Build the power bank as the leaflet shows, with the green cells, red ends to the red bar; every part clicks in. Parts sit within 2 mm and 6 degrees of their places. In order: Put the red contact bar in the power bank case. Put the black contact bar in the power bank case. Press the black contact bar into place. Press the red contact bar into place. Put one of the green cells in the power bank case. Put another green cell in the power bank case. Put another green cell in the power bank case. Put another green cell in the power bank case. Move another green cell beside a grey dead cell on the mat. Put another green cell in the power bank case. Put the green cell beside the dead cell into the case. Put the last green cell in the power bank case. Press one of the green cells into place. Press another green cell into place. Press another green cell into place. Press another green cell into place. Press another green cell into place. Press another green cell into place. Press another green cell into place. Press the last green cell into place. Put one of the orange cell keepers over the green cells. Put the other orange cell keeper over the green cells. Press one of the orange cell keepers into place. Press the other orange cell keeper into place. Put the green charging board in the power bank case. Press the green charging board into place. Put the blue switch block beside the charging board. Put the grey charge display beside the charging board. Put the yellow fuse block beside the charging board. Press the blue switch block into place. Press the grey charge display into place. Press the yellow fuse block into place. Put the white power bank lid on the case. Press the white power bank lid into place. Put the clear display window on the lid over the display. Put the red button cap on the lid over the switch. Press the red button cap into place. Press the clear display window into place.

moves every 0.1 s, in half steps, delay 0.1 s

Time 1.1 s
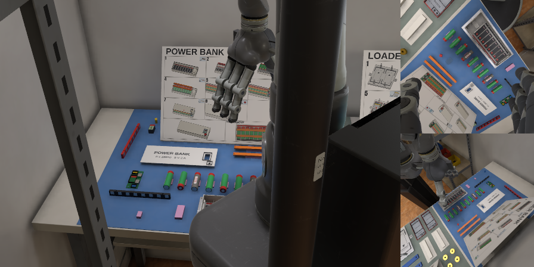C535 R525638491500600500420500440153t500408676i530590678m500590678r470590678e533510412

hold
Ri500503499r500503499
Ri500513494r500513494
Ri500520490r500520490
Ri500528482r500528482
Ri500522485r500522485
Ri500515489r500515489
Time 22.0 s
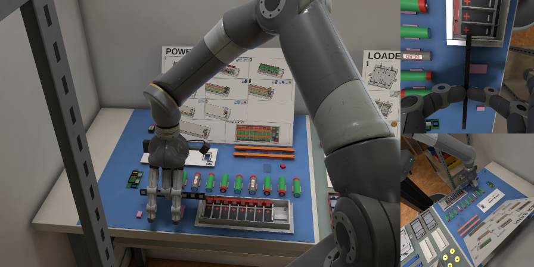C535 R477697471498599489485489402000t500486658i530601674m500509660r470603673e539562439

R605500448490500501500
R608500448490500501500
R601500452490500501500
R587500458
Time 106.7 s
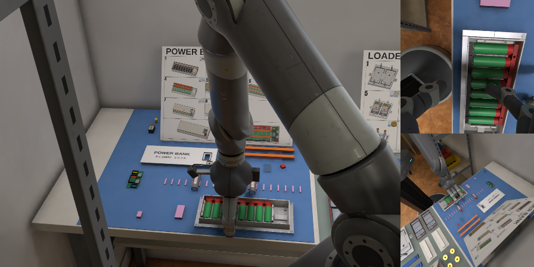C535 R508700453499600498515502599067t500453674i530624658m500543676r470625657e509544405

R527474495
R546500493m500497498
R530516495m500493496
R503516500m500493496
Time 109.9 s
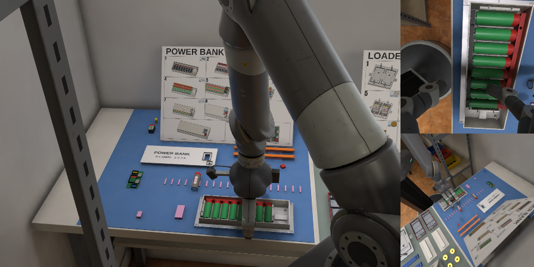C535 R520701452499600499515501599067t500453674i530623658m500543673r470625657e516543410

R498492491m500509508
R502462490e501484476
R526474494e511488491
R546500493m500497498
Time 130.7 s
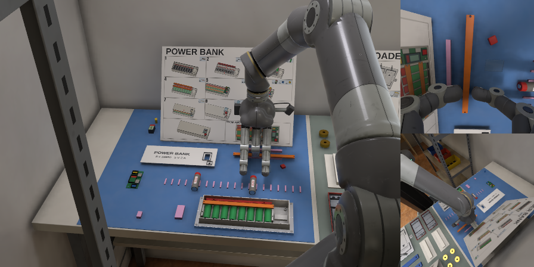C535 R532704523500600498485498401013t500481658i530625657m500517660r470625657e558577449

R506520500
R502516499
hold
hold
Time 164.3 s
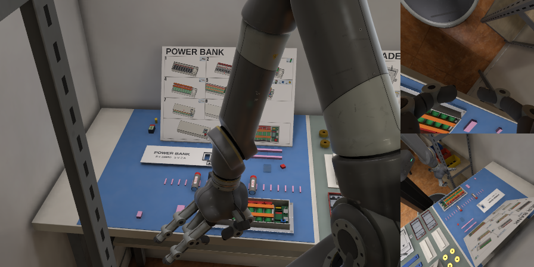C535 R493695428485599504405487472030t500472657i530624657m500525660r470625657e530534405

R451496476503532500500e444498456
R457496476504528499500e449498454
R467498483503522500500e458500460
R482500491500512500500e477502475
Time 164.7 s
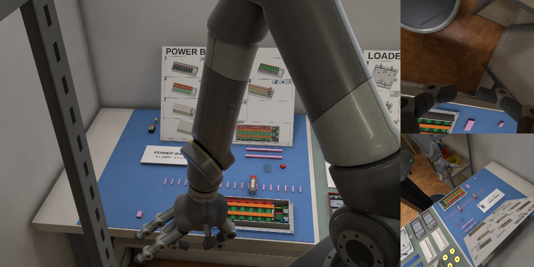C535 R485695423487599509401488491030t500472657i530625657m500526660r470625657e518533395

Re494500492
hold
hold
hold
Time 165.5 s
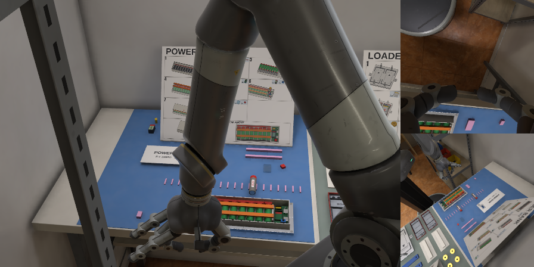C535 R485695425487599509401488496030t500472657i530625657m500526660r470625657e518533396

R501500504 B512500453
R501500504500502500500 B515499442
R501500502 B516499435
B517499433
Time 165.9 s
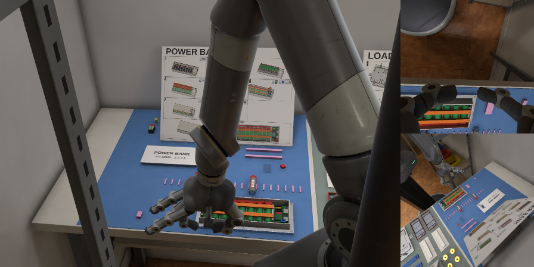C535 R496695443489599512402488514030t500472657i530625657m500526660r470625657e524533408

B517499435
B515499440
B512499450
B509500463
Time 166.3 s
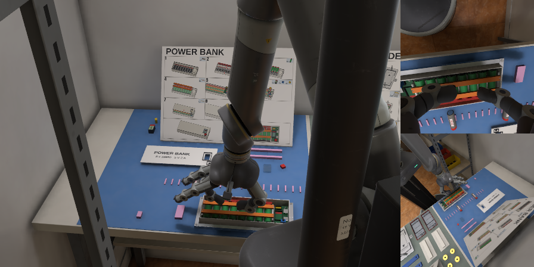C535 R511695460492599513406488532030t500472657i530625657m500526660r470625657e532533421

B505500479
B504500493
R497498497 B512500500
R497500500500498500500 B527500502
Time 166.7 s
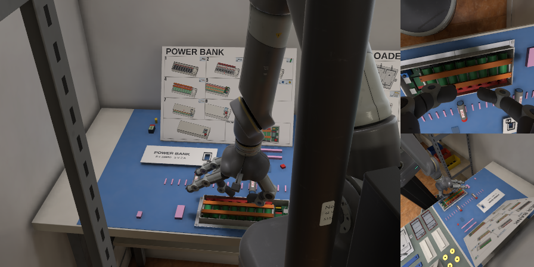C535 R514694464492599514407487536030t500472657i530625657m500525660r470625657e534533425

B541500501
B550500500
B555500500
B554500500
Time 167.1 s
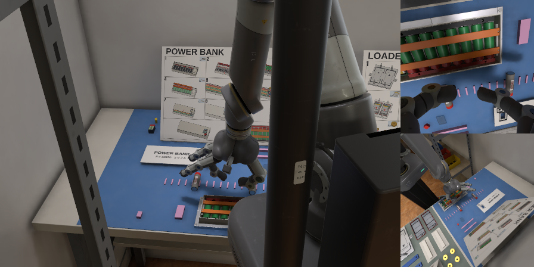C535 R509695485492599514407488535030t500472657i530625657m500525660r470625657e529533445

B549500500
B539500500
B526500500
hold
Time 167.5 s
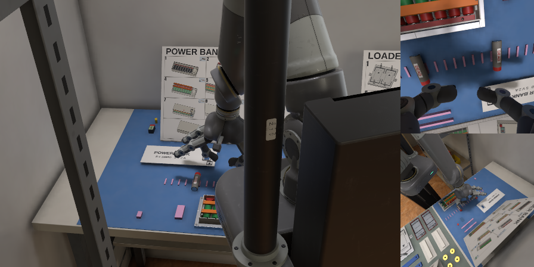C535 R505695503492599513407488535030t500472657i530625657m500526660r470625657e525533463

hold
hold
hold
hold
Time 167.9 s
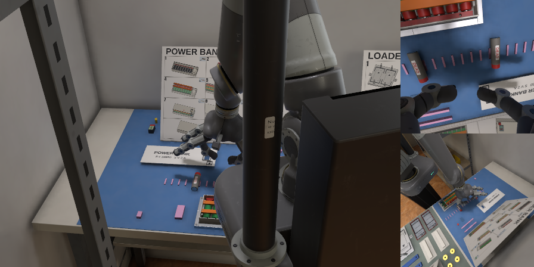C535 R505695503492599513407488535030t500472657i530625657m500526660r470625657e525533463

hold
hold
R479500510502512499500
R457502520502526499500
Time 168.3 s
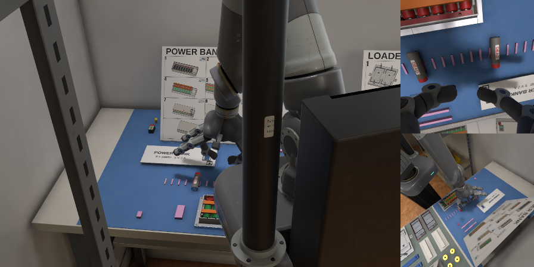C535 R503695503492599514408488538030t500472657i530625657m500525660r470625657e522534462

R439502528500534497500
R436500530502536496500e417520476
R432498531502538496500e421524475
R420500536502544496500e418532477
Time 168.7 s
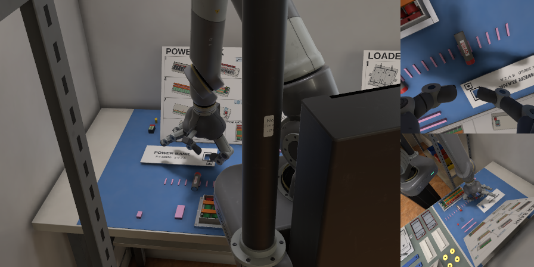C535 R490695510499599516422489562030t500472657i530625657m500526660r470625657e505538457

R408502543503552495500e407546474
R398502550502558493500
R394500551500560494500
R394500551500560494500
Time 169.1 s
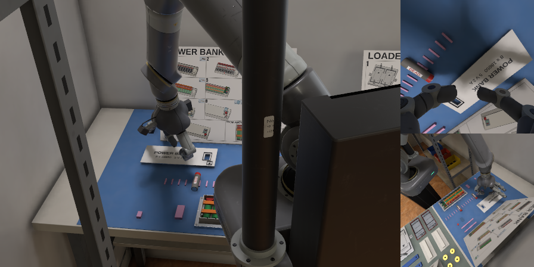C535 R468695520510599514455492589030t500472657i530625657m500525660r470624657e484551452

R396502551500560494500
R402502548499556496500
R414502547499550496500
R425500550500546497500
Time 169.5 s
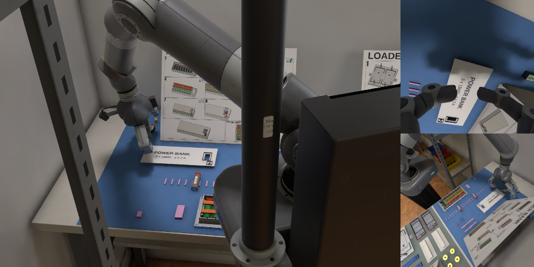C535 R446695531520598506497494600030t500472657i530625657m500526660r470625657e470571455

R446500566500534500500
R470500585498520501500
R494500599498512501500
R508500603
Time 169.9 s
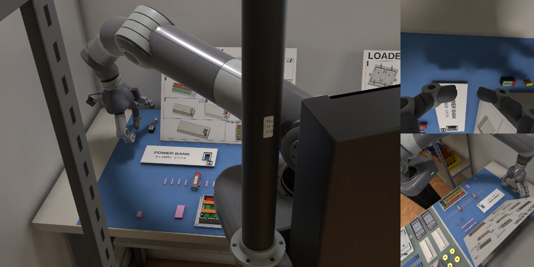C535 R439696548522597501517495598030t500472657i530625657m500526660r470625657e470590469

R522502594
R542510575
R553514550
R545512522
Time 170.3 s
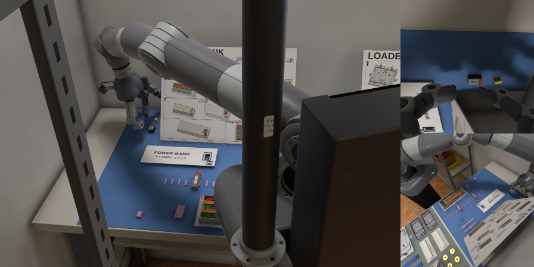C535 R448698565522598500517496598030t500472657i530625657m500526660r470625657e478600482

R529508504
R514502498
hold
R500500500
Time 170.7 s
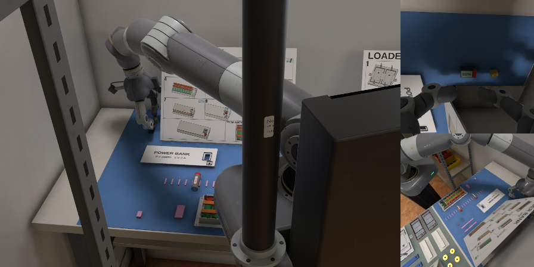C535 R451699565521598501517495598030t500472657i530625657m500526660r470625657e478597481

hold
R498506501
R494516502500498500500
R491526505500496500500
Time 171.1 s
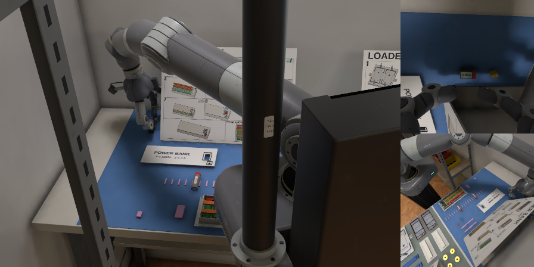C535 R450701565521598501516495599030t500472657i530625657m500526660r470625657e478599482

R488530505500494500500
R493528504
R497520503
R498514501
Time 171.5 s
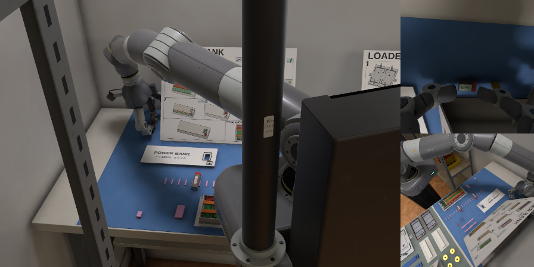C535 R448706566522598502514495599030t500472657i530625657m500526660r470625657e478606483

hold
hold
hold
Rt500505500m500495500
hold
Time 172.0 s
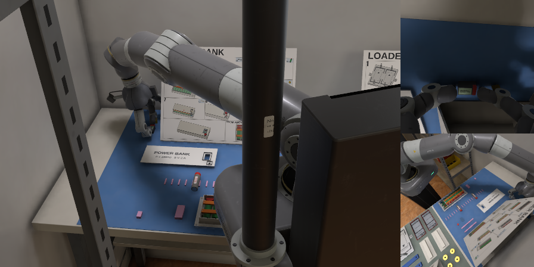C535 R448707566521598502514495599030t500472657i530625657m500525660r470625657e478606484

hold
Rt500498500m500500501
Rt500499500i500497502m500497499r500497502
Ri500493506r500493506
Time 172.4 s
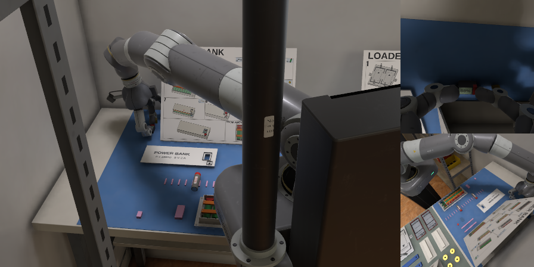C535 R448707566521598502514495599024t500475658i530624657m500522660r470624657e478606483

Rt500501500i500493506m500497499r500493506
Rt500502499i500494505m500497499r500494505
Ri500492506r500493505
Rr500494505
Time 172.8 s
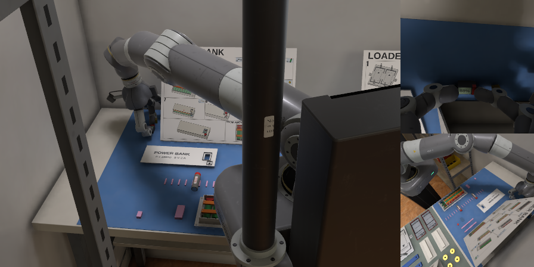C535 R448707566521598502514495599023t500475657i530616664m500521660r470616664e478606483

Rr500495504
R502496499i500497502
R502486499r500500499
R495472494r500500499
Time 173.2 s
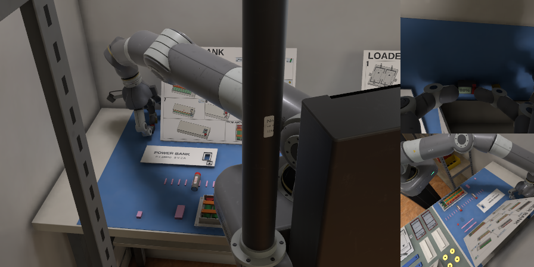C535 R448706566521598502514495599023t500475657i530611668m500521660r470611668e478605483

R480458480r500499500
R472458458
R473474428e463436434
R480488405
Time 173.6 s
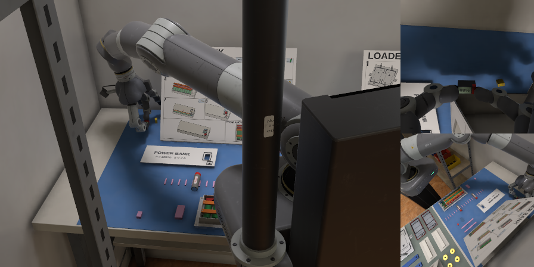C535 R443698556521598502514495599023t500475657i530611668m500521660r470611667e473594475

R482494392
R483498386
R495500386
R515498393
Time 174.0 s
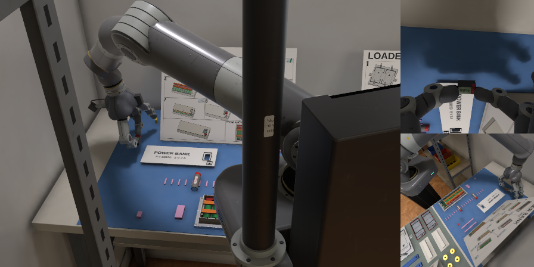C535 R440698532521598502514495599023t500475657i530611668m500521660r470610667e467578457

R556496421
R594496450
R614496467
R616496473
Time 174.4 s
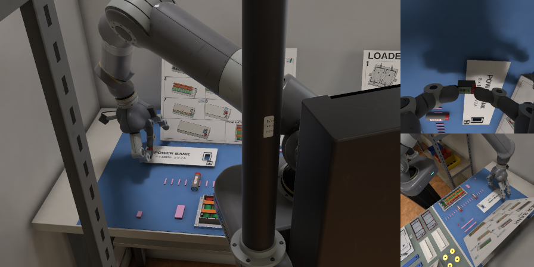C535 R458697518521598502514495599023t500475657i530611668m500521660r470610668e471563449

R616496473
R616496473496500498500e535458502
R616496476
R616496476
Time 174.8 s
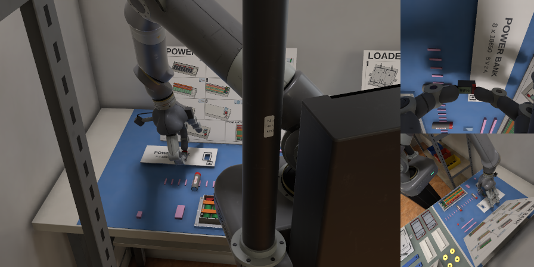C535 R484696512521598501514496599023t500475657i530611668m500521660r470610668e480553449

R616496473
R616496473
R614496474497502500500
R614494474
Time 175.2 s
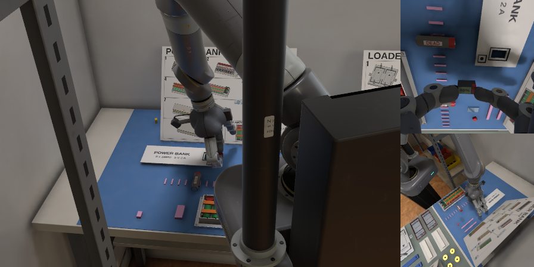C535 R510695507521598500514497599023t500475657i530611668m500521660r470610668e492545453

R614494474
R610496475499500498500
R597498478
R583498480
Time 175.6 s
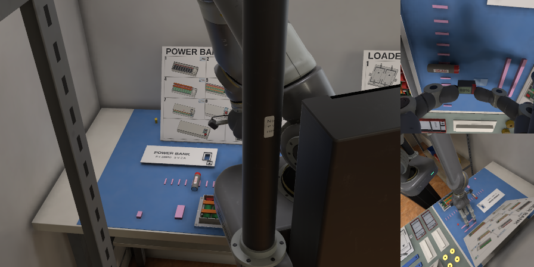C535 R536695501520598499514498599023t500475657i530611668m500521660r470610668e505539459

R564496486
R543498490499500498500
R522500495
R507500499
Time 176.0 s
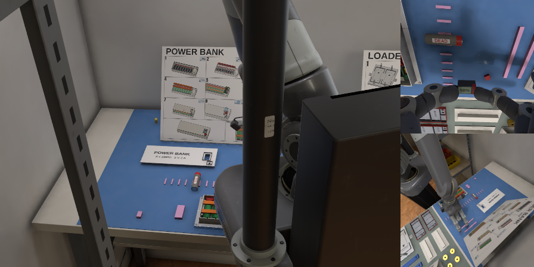C535 R544694499521598499514498599023t500475657i530611668m500521660r470610668e511538461

hold
hold
B499500500
B493500500
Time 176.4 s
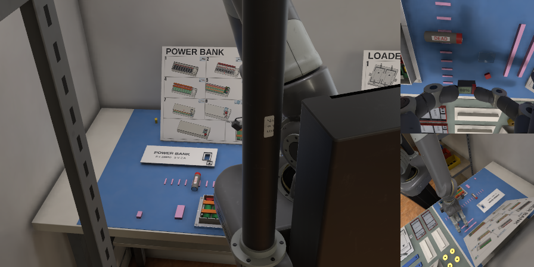C535 R544694499521598499514498599023t500475657i530611668m500521660r470610668e510538461

B481500500
B467500500
B455500501
B446500501
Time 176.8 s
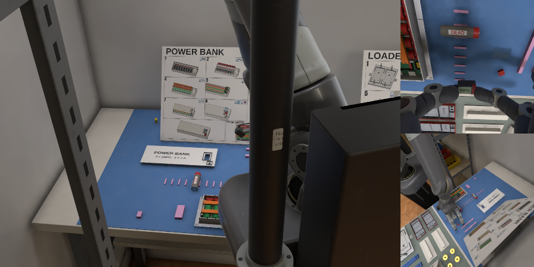C535 R547694486521598498514499599023t500475657i530611668m500521660r470610668e513538448

B442500501
B441500500
B442500500
B447500501
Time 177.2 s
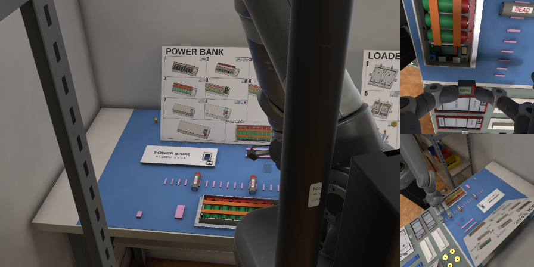C535 R553694460521598499514498599023t500475657i530611668m500521660r470610668e519538422

B456500501
B467500500
B481500500
hold
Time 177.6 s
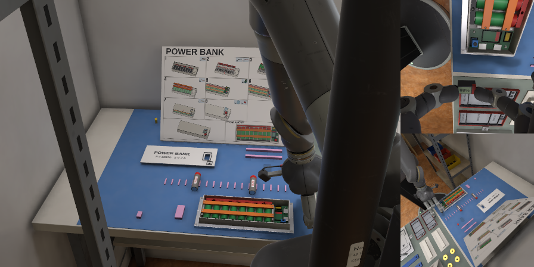C535 R557694445521598499514498599023t500475657i530611668m500521660r470610668e523538407

hold
hold
hold
R479502515
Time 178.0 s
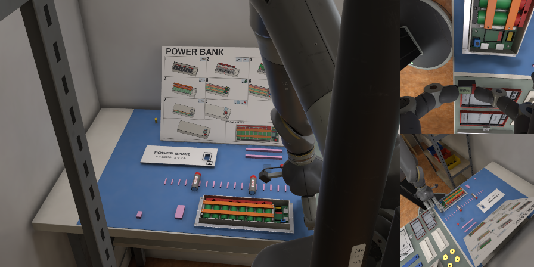C535 R556694446521598499514498599023t500475657i530611668m500521660r470610668e523538408

R454508536497500500500
R434514553496500501500
R427516556496502501500
R444516545
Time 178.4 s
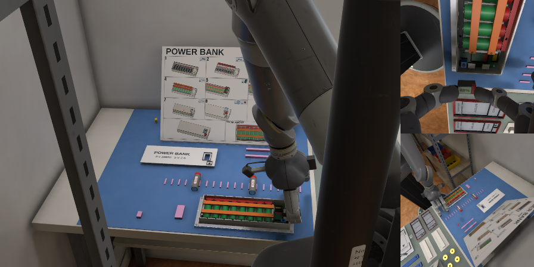C535 R543697456521598496514501599023t500475657i530611668m500521660r470610668e515544411

R464516528498500501500
R485510513
hold
hold
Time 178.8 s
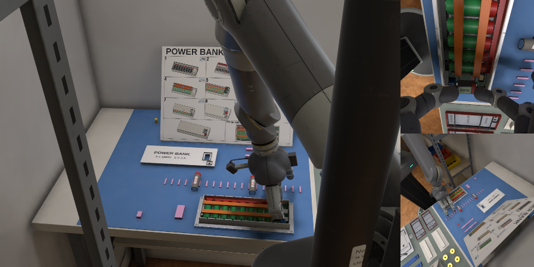C535 R539699460521598495515502599023t500475657i530611668m500521660r470610668e512547413

hold
R500514500500500497500
R502526499
R500520500500500497500
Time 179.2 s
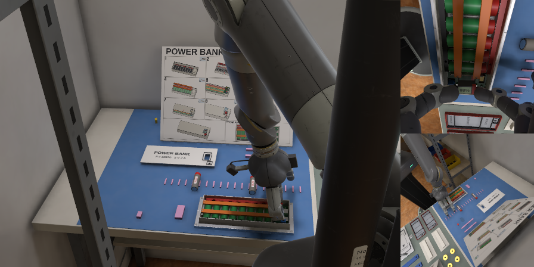C535 R539702459522597495515502599023t500475657i530611668m500521660r470610668e511550414

R501510502
R500506500
R500506500
hold
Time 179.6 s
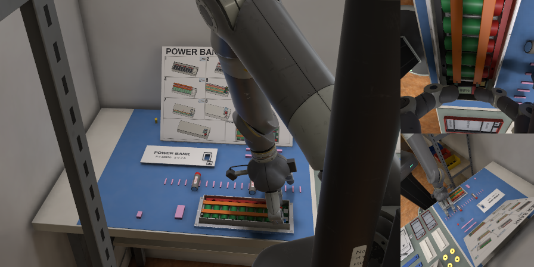C535 R539704460523597495515501599023t500475657i530611668m500521660r470610668e509551415

hold
hold
Rt500501500m500499500
R500500500499500498500t500499500m500499500
R500498500t500498500m500502500
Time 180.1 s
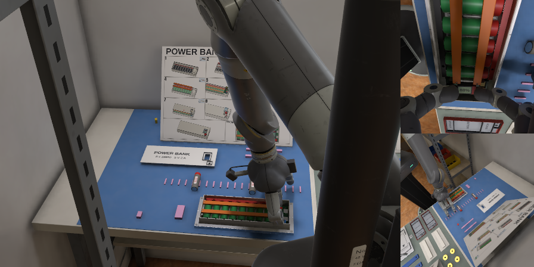C535 R539704460523597495515502599023t500475657i530611668m500521660r470610668e509551415

R500496500500500500500t500497500m500503500
R502486499501500502500i500504497m500505500r500504497
R497476503i500509494r500509494
R476470515500490500500i500511492r500510493
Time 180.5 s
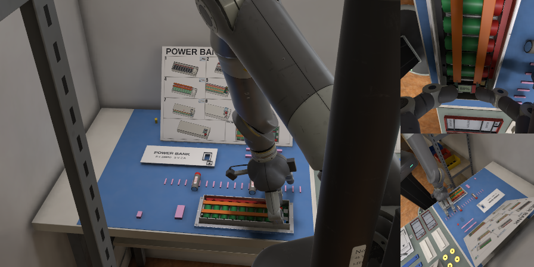C535 R539701460522597495514501599029t500472658i530614665m500525660r470614665e510549413

R454470529500478497500i500509493r500509493
R428476545500464497500i500505496r500506495
R409484556500456497500i500503497r500504496
R403488561502454496500r500503498
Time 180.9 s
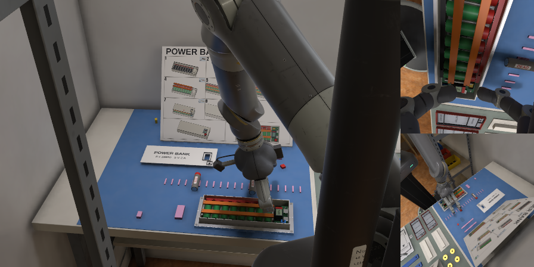C535 R526696467524597500494501600030t500472657i530622659m500525660r470622659e506549409

R403488561502454496500i500502498
R404488560502454496500
R405488562503452497500
R405488562503452497500
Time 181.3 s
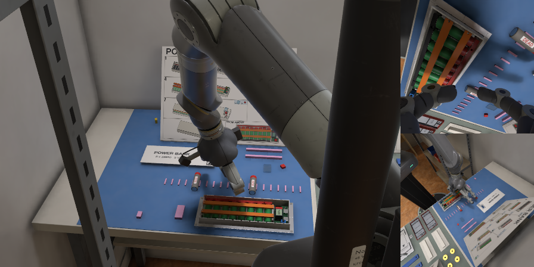C535 R505693481525596510459501591031t500472657i530624657m500526660r470625657e499555409

R404488560503454497500
R404486563504454499500
R405488562503454500500e485530513
R407488560503454500500
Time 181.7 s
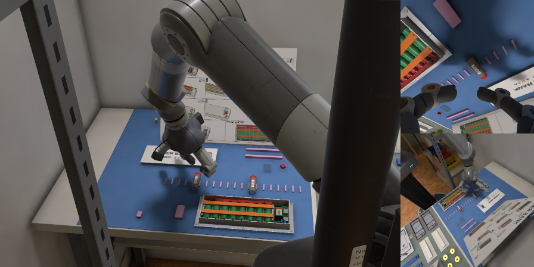C535 R483690495522595521429501570031t500472657i530624657m500526660r470625657e496561412

R404488560504452499500
R405486562506452500500
R410488560504456502500
R420490554504460502500
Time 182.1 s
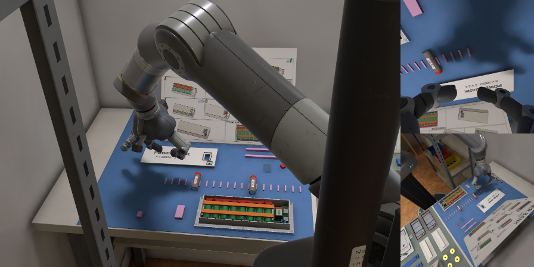C535 R461687509514595529409501540031t500472657i530624657m500526660r470625657e494570418

R435492544504466502500
R450492534504474502500
R467494526504482502500
R482498513501490502500
